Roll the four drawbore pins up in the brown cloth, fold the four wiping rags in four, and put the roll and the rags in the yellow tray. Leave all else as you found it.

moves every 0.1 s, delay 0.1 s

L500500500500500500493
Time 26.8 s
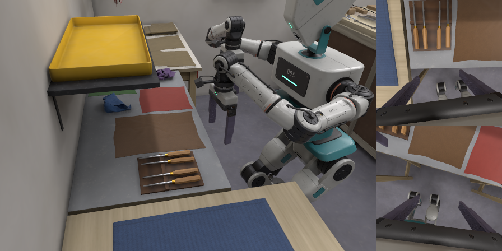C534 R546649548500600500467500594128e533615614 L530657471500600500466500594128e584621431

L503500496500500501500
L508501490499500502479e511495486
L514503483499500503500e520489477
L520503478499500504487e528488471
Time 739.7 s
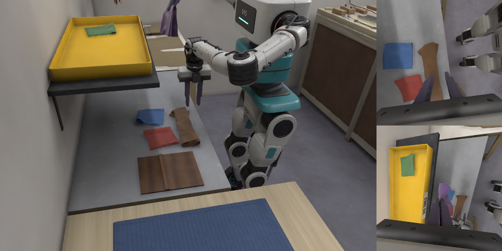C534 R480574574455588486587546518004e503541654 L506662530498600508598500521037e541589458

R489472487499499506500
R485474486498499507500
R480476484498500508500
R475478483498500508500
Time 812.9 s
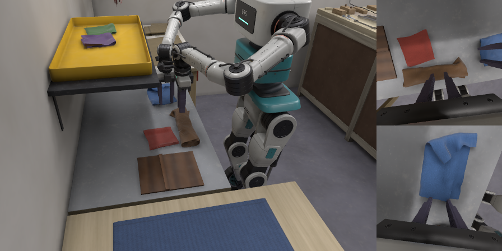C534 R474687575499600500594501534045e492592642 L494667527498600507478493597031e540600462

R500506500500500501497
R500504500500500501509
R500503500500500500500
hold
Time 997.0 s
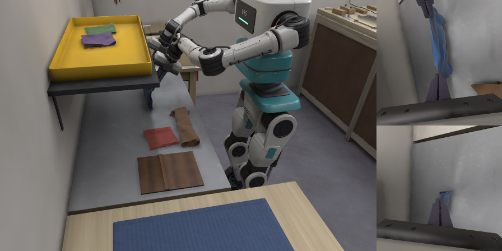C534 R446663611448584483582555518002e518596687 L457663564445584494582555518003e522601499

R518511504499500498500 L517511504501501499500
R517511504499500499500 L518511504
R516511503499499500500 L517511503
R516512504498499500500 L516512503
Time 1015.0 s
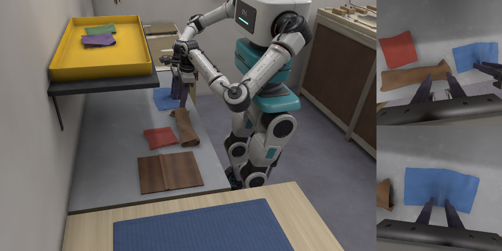C534 R482689594487599497479500598036e511615668 L493669544487598511479486597047e544625478

hold
R500502500500500500494
hold
R500502501500500500494
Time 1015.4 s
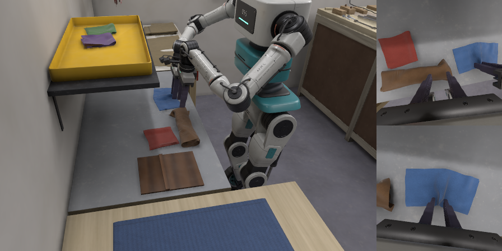C534 R482689594486599497479500598027e511615668 L493669544487598511479486597047e544625478

hold
R500502501500500500497
hold
R500502500500500500495
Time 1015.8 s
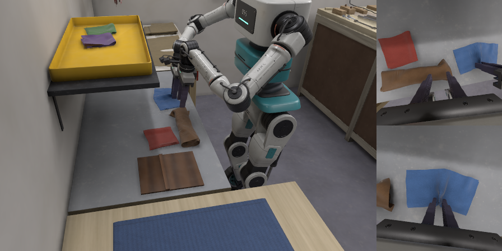C534 R482689594486599497479500598019e511615669 L493669544487598511479486597047e544625478

hold
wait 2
R500500500500500500504
R500498500500500500508
R500496500
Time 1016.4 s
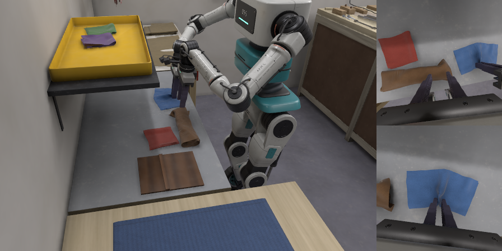C534 R482689594486599497479500598014e511615669 L493669544487598511479486597047e544625478

R500492501500500500513
R501488502
R502485502500500500505
R502484503
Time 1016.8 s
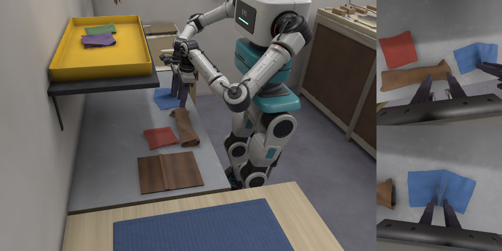C534 R482685595486599497479500598027e511614669 L493669544487598511479486597047e544625478

R501484505500501499500
R500487507498507497500 L499500502500500501500
R498490510496513495504 L498501504
R496492514495515493500 L497502507500500501500
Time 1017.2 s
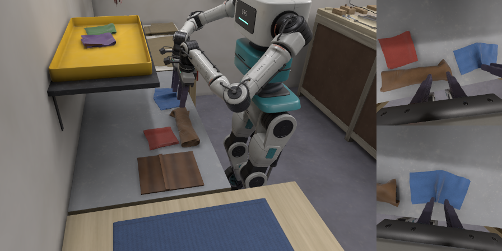C534 R483679597488599496483502599032e511611672 L493669544486598511479486597047e544625478

R494492518494515493500 L495502510
R492493521494515493500 L493501512500500501500
R490494523495515493503 L493502514501500501500
R489494523495515493500 L492503516501500502500
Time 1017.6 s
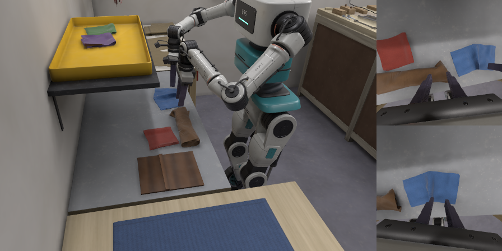C534 R480675604496599490507510599036e515607679 L491669548485598511479486597047e542625481

R490495523495516493500 L492503517
R490496522495516493500 L492502517
R490497521495515493503 L492502516500500501500
R490497519494515493500 L492503517
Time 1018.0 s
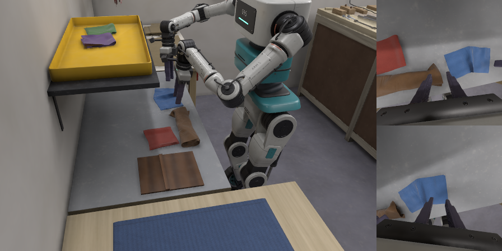C534 R476673614504598482531516594039e519604686 L487671555484598512479485597047e539625487

R491497518495515494500 L492503518
R491497518495515494500 L491504520
R490498517495515493504 L490504521
R490498517495515493500 L490504522
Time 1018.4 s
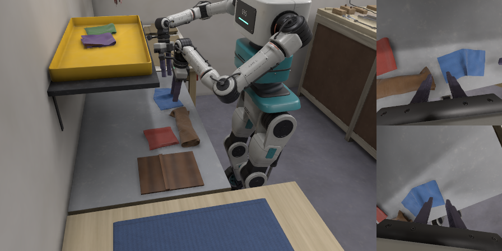C534 R472671622509596472553519582042e523601689 L484672563483598512479485597047e536625495

R491498516495515493500 L490504523
R491498515495515493500 L490504523
R491499513495515493504 L490505522
R492499511495515494500 L491506521
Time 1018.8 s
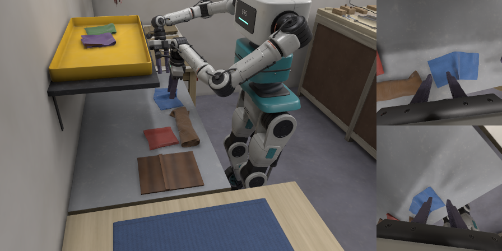C534 R467670629511592463573518566046e525600691 L479674573483598512479485597047e532623505

R492499509495515494504 L492506521
R493499507495515494500 L492505521e495493519
R495500505495513495500 L492505519e495492517
R497500503497507497500 L495503512e496492508
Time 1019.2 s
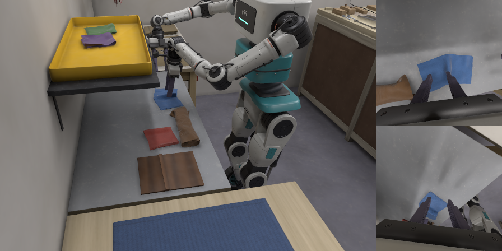C534 R464670633511588454586515549054e526600692 L476676582483598512479485597047e530621514

Le494490498
R499500499500501500503 L499500501e493488494
R498501501499505498500 L497503507e496492504
R497501503497509496500 L495506515e499495515
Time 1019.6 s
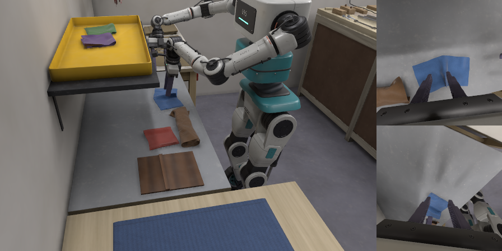C534 R463670634510586450591513540057e527600692 L474677586483598512479485597047e528617516

R497501502497507497500 L496505513e496491511
Le492486500
Le491483494
R500499500500500500503 Le492482494
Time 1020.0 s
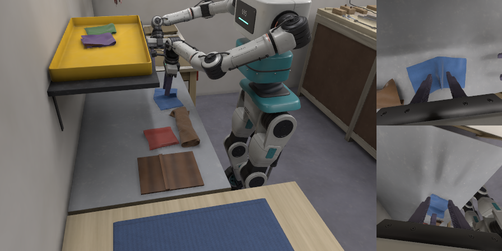C534 R462670635508584446595510531057e527600693 L472679590483598512479485597047e526612520

R499500501499504498500 L499502503
R498501500497509496500 L498505507e499495507
R499501500497508496500 L499508507
R500500501499504498500 L498508503
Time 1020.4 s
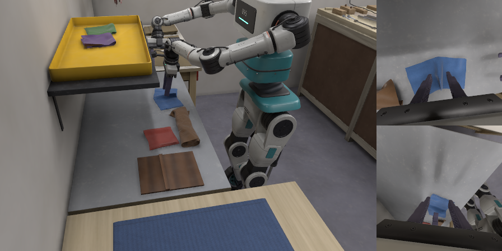C534 R462670635507582444597508525060e528600693 L472680591483598512479484597047e524607520

L499509501
L499509500
L500509500
L501510500
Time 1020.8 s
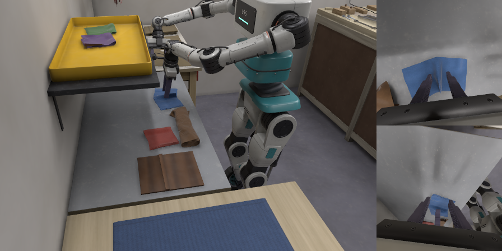C534 R461670635507582443598507521060e528600693 L471684592483598512479484597047e524609522

L501507501
L500503501
hold
hold
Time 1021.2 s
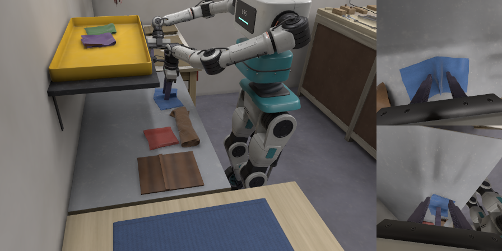C534 R462670635507582443598507521060e528600693 L471687592483598512479484597047e525610523

L500500500500500500490
hold
Le498496499
hold
hold
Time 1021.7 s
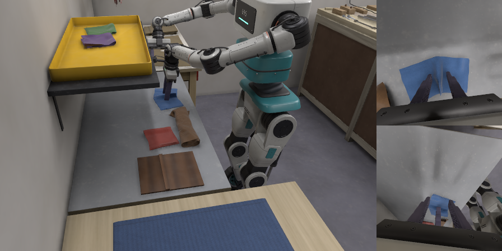C534 R462670635507582443598507521060e528600693 L471687593483598512479484597047e525609523

hold
hold
hold
L500501500500499500491
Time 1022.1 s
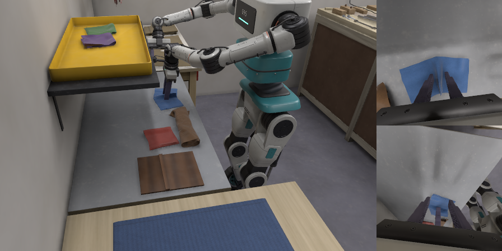C534 R462670635507582443598507521060e528600693 L471687592483598512479484597037e524609523

hold
L500501500
L500501500500501500491
hold
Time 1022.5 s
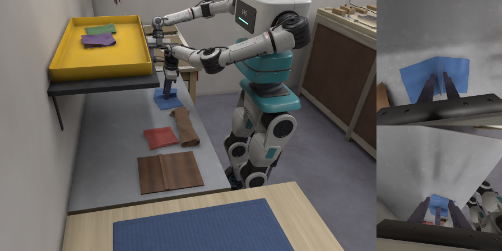C534 R462670635507582443598507521060e528600693 L471688592483598512479484596019e525609523

hold
L500500500500500500491
L500501500
L500501500500500500495e498496500
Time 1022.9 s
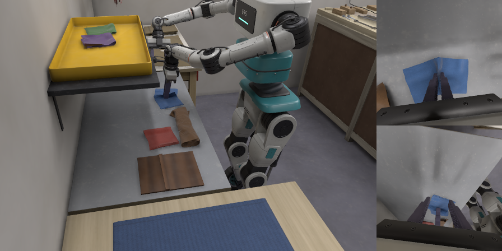C534 R462670635507582443598507521060e528600693 L471688592483598512479484597010e525609523

L500501500500500500495e498495500
L500502500
hold
hold
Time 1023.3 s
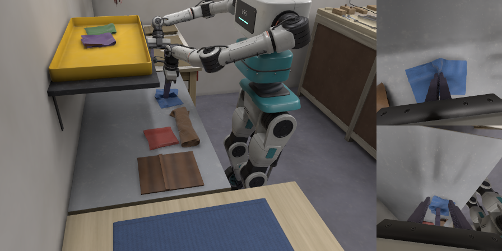C534 R462670635507582443598507521060e528600693 L471688592483598512479484597004e524608523

L500501500500500500490
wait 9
L500498499
L501494499
L501489499
L500485499
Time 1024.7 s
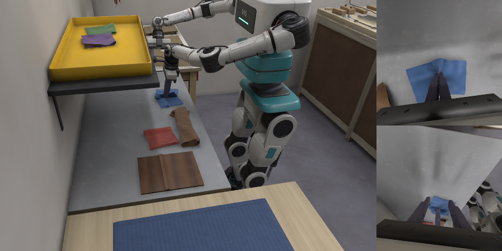C534 R461670635507582443598507521060e528600693 L472687592483598512479484597004e524608522

L500484499
L501485499
L501489499
L501492500
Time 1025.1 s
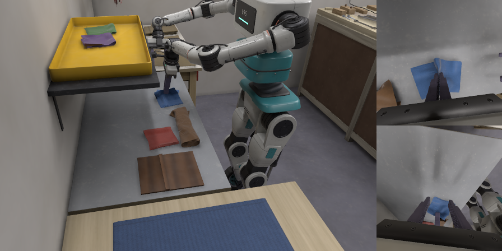C534 R462670635507582443598507521060e528600693 L472681592482598512479484596004e523605520

L500496500
hold
hold
L500496500499500500500
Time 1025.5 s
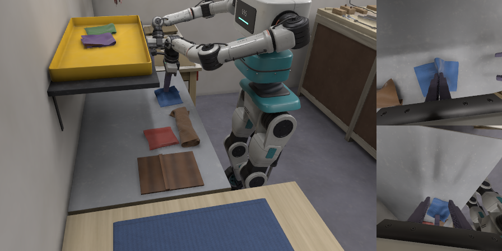C534 R462670635507582443598507521060e528600693 L472678592483598512479484597004e522604519

L501490499
L501485499498500499500
L501482498497500499500
L502480498497500499500
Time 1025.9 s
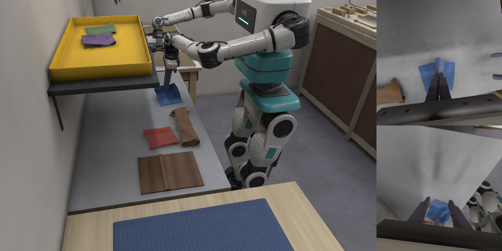C534 R462670635507582443598507521060e528600693 L472673591483598510479487597004e522602520

L503479498497500499500e496485501
L503478498497502499500
L504478497497503500500
L505478496496503500500
